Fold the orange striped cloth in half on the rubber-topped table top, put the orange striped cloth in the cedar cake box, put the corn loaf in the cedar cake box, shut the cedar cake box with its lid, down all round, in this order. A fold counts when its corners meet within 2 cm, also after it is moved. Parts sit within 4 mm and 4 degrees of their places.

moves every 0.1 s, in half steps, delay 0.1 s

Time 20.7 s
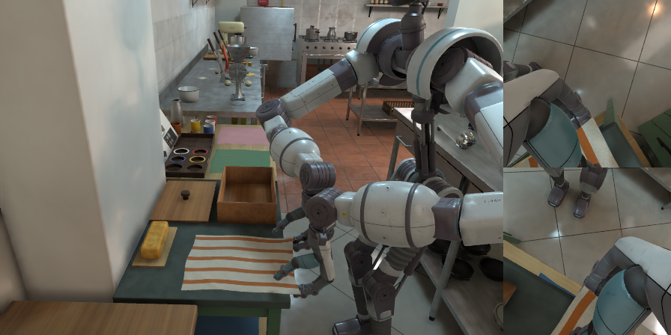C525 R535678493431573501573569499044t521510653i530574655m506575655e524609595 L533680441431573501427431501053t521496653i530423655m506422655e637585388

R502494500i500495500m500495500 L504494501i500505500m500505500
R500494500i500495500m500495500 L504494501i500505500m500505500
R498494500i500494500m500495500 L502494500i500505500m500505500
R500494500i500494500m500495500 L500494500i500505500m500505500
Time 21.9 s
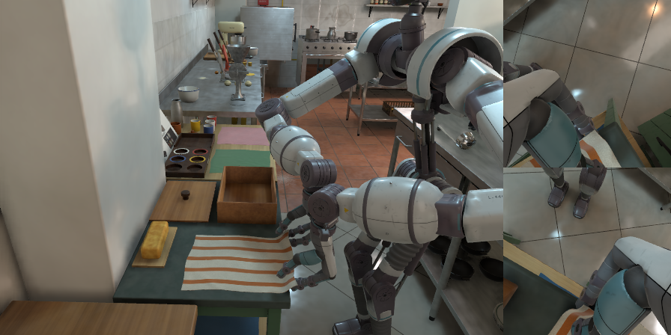C525 R535676493431573501573569499013t522525653i529555652m506561655e524608595 L533677441431573501427431501030t521489653i530440654m506437654e638583387

Rt500511500 Lt500491500
Rt500510500 Lt500489500m500501500
Rt500509500 Lt500489500
Rt500508500 Lt500488500
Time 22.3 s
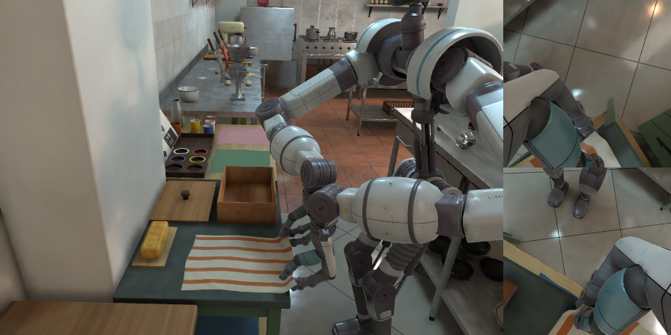C525 R535676493431573501573569499002t522536654i529555652m506561655e524608595 L533677441431573501427431501019t522479653i530440654m506439655e638583387

Rt500509500 L502500500t500489500
Rt500508498i500502500m500499499 Lt500490500
Rt501519494i500494497m500495497 Lt500491500
Rt503529489i499487494m500492495 Lt500492500
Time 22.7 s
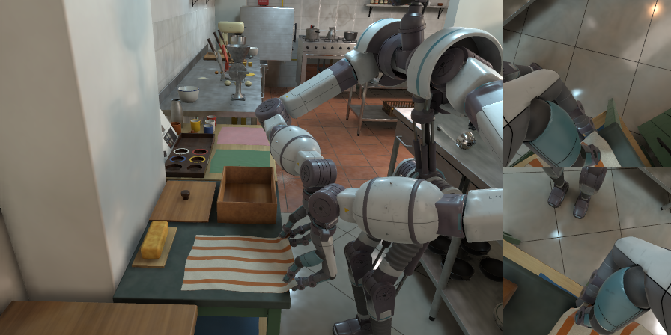C525 R535676493431573501573569499000t522540654i529558653m506560654e524608595 L534677441431573501427431501006t522466653i530440654m506439655e638583387

Rt503534487i499484492m501491495 Lt500492500
Lt500493500
Lt500493500
Lt499493500
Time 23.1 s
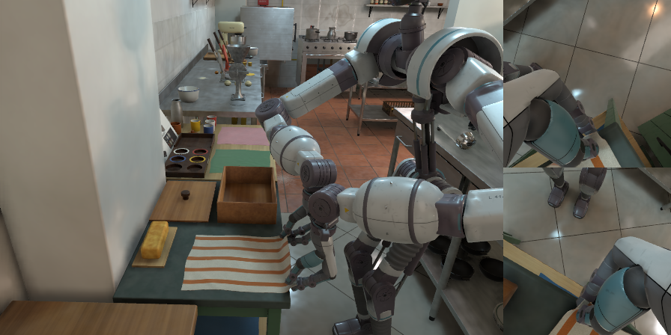C525 R535676493431573501573569499000t521543653i529559654m507556652e524608595 L534677441431573501427431501000t522458654i530439654m506439655e638583387

Lt499492500
Lt500494498i500503499m500501499
Lt501483495i499511496m500505498
Lt503473489i499519492m501508495
Lt504467486i498522490m501510495
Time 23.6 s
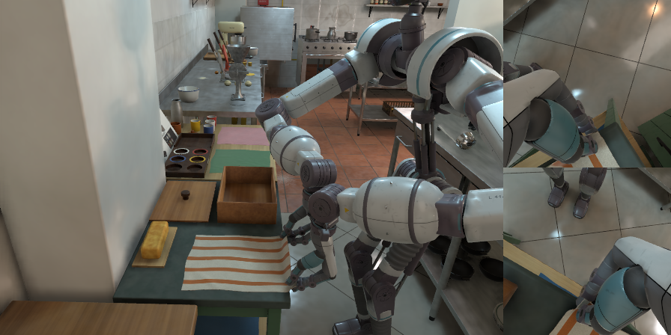C525 R535676493431573501573569499000t521543653i529559654m507557652e524608595 L534677441431573501427431501000t521455654i530437655m506440654e638583387

hold
hold
hold
hold
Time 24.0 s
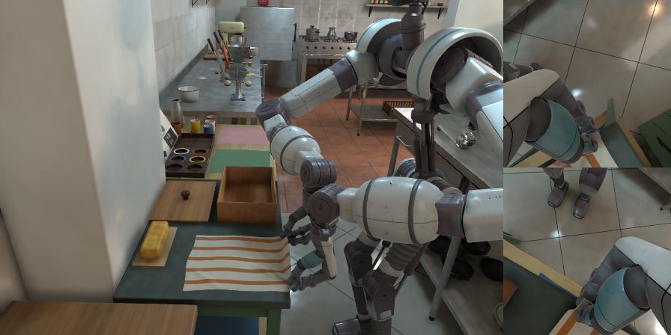C525 R535676493431573501573569499000t521543653i529559654m507557652e524608595 L534677441431573501427431501000t522454654i532439655m506443653e638583387

hold
hold
R502486500 L502486498
R506472501 L506472499
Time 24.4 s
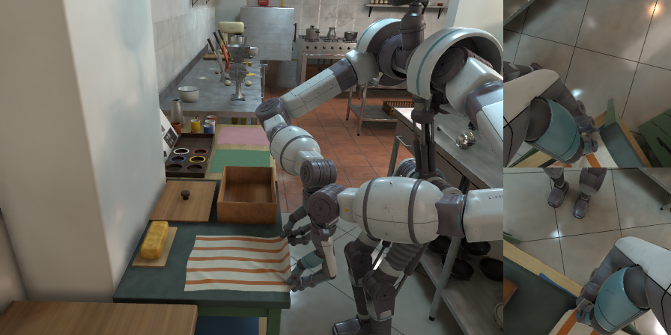C525 R535675493431573501573569499000t521543653i530559654m507557652e524608594 L534677441431573501427431501000t522454654i532438655m506443653e638583387

R508462500500502498500 L508462500500500498500
R512458500501502496500 L512456500501500496500t503469487i496520491
R518436500500500492500 L517436497500498492500
R525416499500500488500 L523416498500500488500
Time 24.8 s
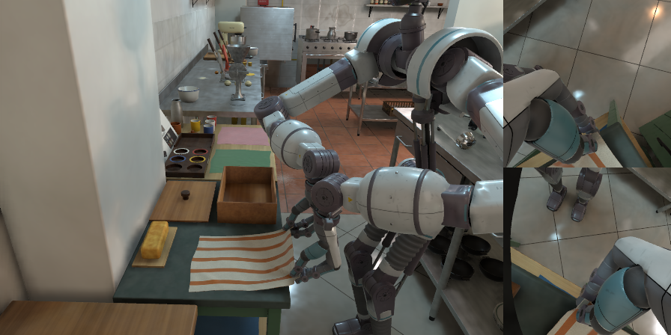C525 R537667493433574501574567499000t521543653i530559654m507557652e523606594 L536668441433574501426433501000t521454654i532439654m506443653e640578386

R529404498499500484500 L527402499501500486500
R531400498499500484500e484462489 L529396498499500484500
R529396500501502484500e470430486 L529396500499500484500
R527394497501502484500e466420485 L525394499499500484500
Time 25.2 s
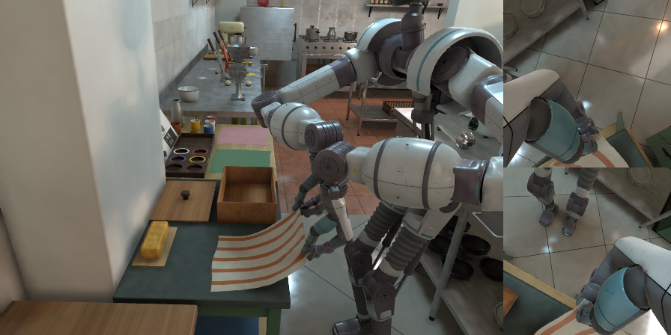C525 R544646493441581500581559499000t521543653i530559654m507557652e520600593 L542647440441581500419441501000t521454654i531440654m506443653e641569384

R523394496499500484500e466410487 L523394498499500484500
R523396496499500484500e474420489 L521394498501500484500
R519390498501502486500e476412489 L518392500501500486500
R515396499501502486500e479412492 L515396499501500486500
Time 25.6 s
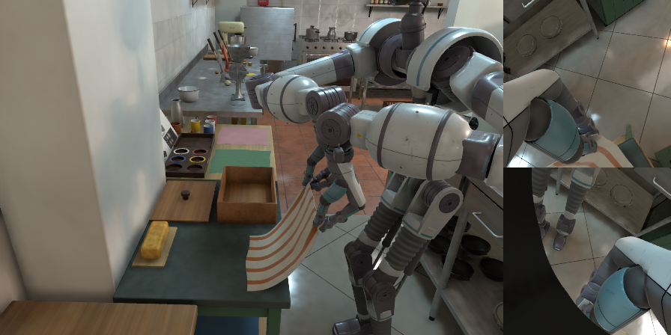C525 R549624492451587500587549499000t521543653i530559654m507557652e513582590 L548625440450586501414450501000t521454654i531440654m506443653e642562383

R494410499500500488500e484434501 L494410499498500487500
R469438500500500488500e492466511 L469436500498500489500
R440490502 L440488502500500492500
R420530502 L420530502e423548517
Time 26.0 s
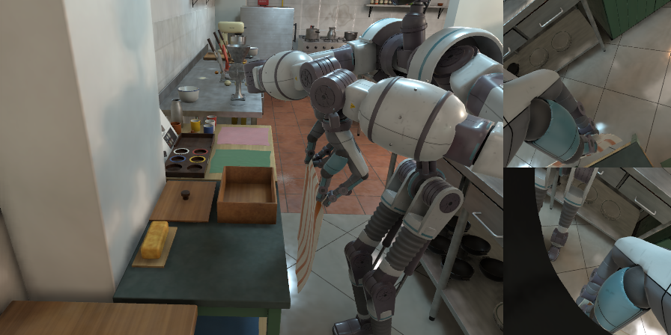C525 R547608492458591501591542499000t521543653i530559654m507557652e510568590 L546609440457590501410457501000t521454654i531440654m506443653e635563383

R412552503 L412550503e423536517
R408548502 L410544502e425520518
R407540504500500500500 L407536504500500500500e422510521
R405532505 L405528503e418502524
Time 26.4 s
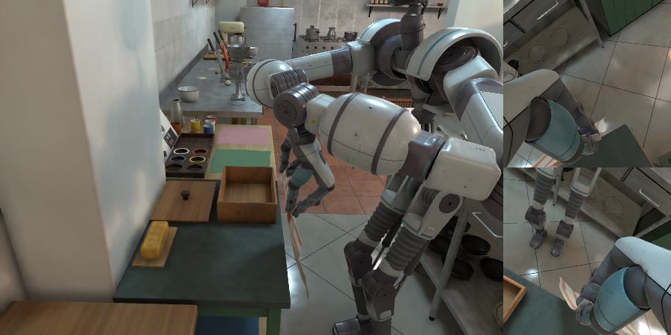C525 R529617492459591501591541499000t521543653i530559654m507557652e509572595 L527618441459591501409459501000t521454654i531440654m506443653e619571387

R401526505498500498500 L402522503498500500500e415494526
R401528505 L402522503498500498500e415488528
R399522504 L398518502e416486530
R399522504500500500500 L400518502500500498500e418486534
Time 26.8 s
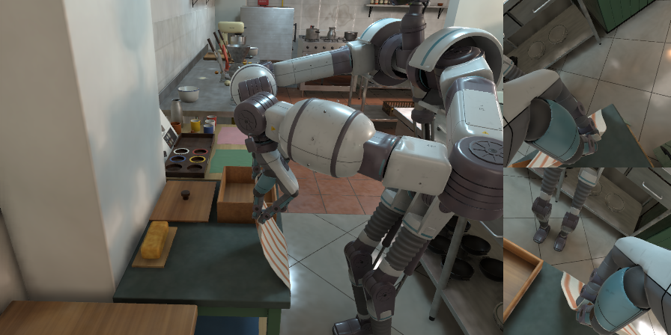C525 R508622493461592501592539499000t521543653i530559654m507557652e510572598 L507623441461592501408461501000t521454654i531440654m506443653e601571392

R401526505500502498500 L404522501e419488539
R405528503498502498500 L406522501498500500500e424494542
R424546505 L422542501e439510539
R442564505 L443560501
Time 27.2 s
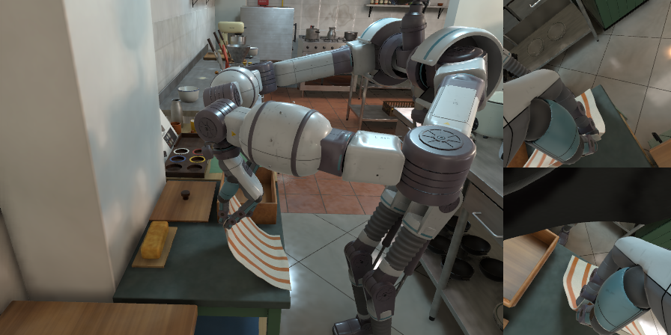C525 R489627493464593501593536498000t521543653i530559654m507557652e510572595 L487628441463593501407463501000t521454654i531440654m506443653e583569400

R463574503 L463570501
R480576500 L480574498
R504578501501500504500 L505576497499498504500
R524576501500500508500e508534510 L525574499501498506500
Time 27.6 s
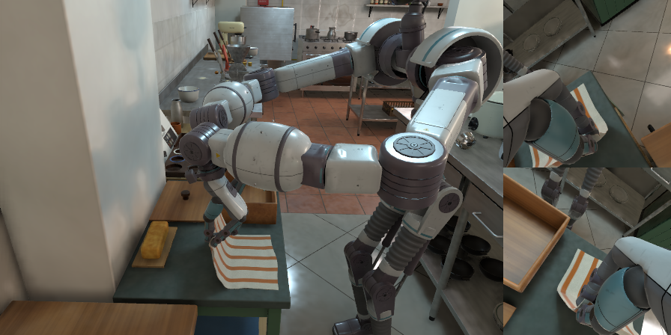C525 R482643493464593501593536498000t521543653i530559654m507557652e512578593 L480644441463593501407463501000t521454654i531440654m506443653e576574406

R547566501500500510500e506530520 L547562499500500508500
R563556502500500510500e508530522 L564552498500500510500
R571550500500500508500e513540519 L570548498500500510500
R571550500500500508500e516548513 L570548496500500510500
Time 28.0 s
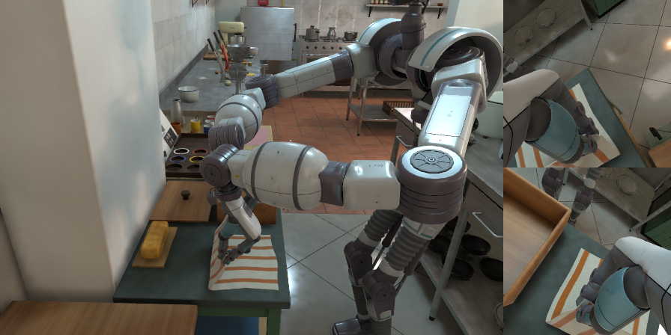C525 R492655493458591501591542498000t521543653i530559654m507557652e513584596 L490656441458591500409458501000t521454654i531440654m506442653e585579402

R569554500500500508500 L570550498502500509500
R566552499500500508500 L566546497502500509500
R555542501501500506500 L558538497501500506500
R543532500501500506500 L545530499501500504500
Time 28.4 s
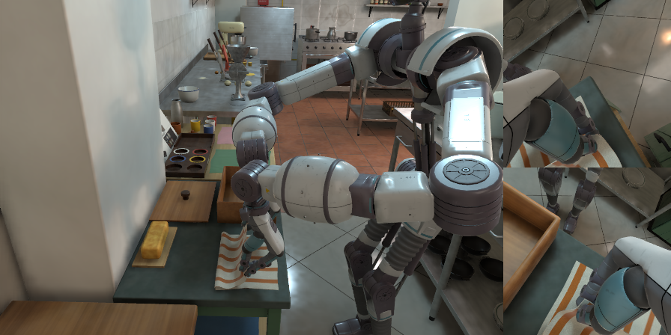C525 R506665493453588501588547499000t521543653i530559654m507557652e516593598 L503666441452588500412452501000t521454654i531440654m506442653e599581395

R524518501 L524516501e520492490
hold
hold
L500502498500500500500
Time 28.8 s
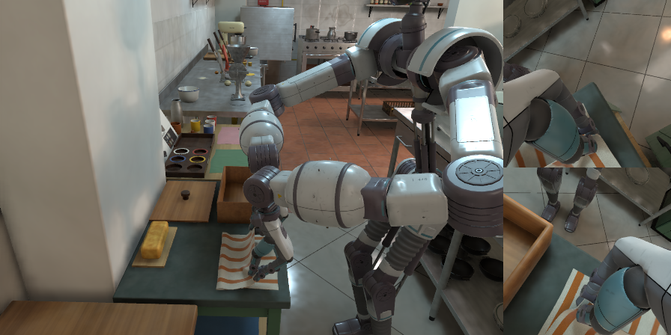C525 R510668493450587501587550499000t521543653i530559654m507557652e517596598 L508669441450587501413450501000t521454654i531440654m506442653e604580393

hold
hold
R508512510 L513510507
R514526521 L525522515
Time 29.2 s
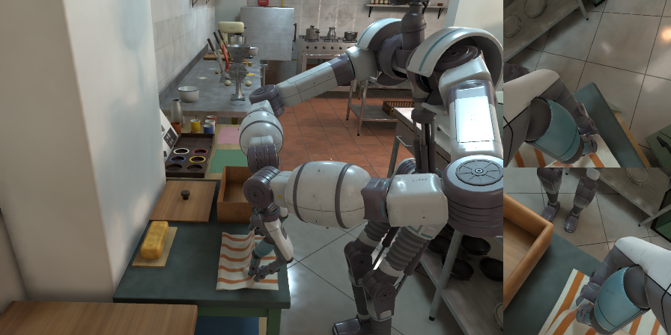C525 R510668493451587501587549499000t521543653i530559654m507557652e517596598 L508669441450587501413450501000t521454654i531440654m506442653e604580393

R519534526 L533530519
R518532522 L529530516
R513532515 L523530509
R509528508 L512526500
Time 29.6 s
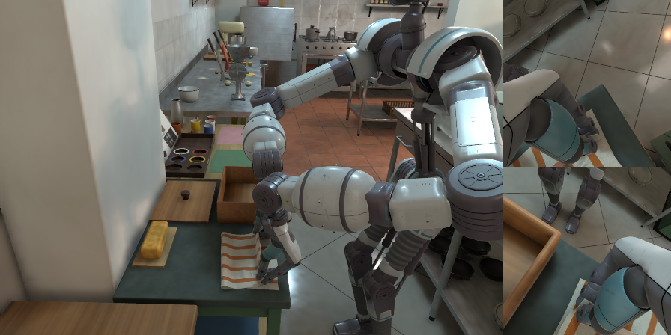C525 R514675498451587501587549499000t521543653i530559654m507557652e519599602 L514676445450587501413450501000t521454654i531440654m506442653e606582393

R504516503500500500500 L505514497
hold
R500506502
hold
L501504496
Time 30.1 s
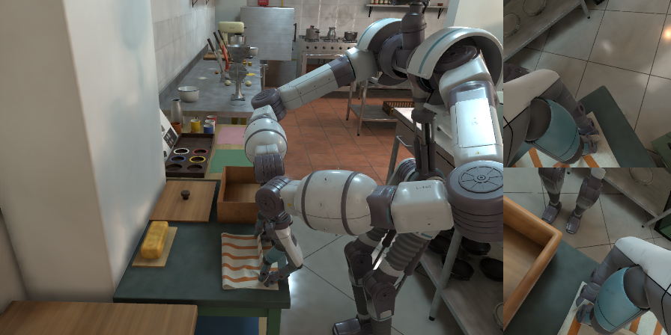C525 R514677498451587501587549499000t521543653i530559653m507557652e520601603 L515678445450587501413450501000t520455654i531441654m506443653e607583393

R508504502 L507506497
R516506501 L513506496
R520506502 L517504495
R524504503 L521504496
R524504501 L521504496
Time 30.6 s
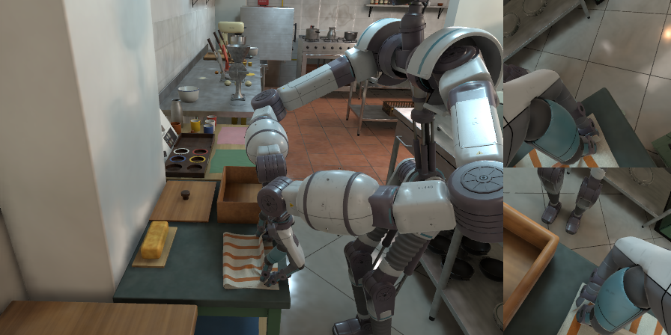C525 R516677498450587501587550499000t521543653i530558653m507557652e520601603 L517678445450586501414450501000t520455654i531442653m506443653e608583393

R524504501i499483492 L519504496
R524504501 L519504496
R522504500 L519504496
R522504500 L519504498
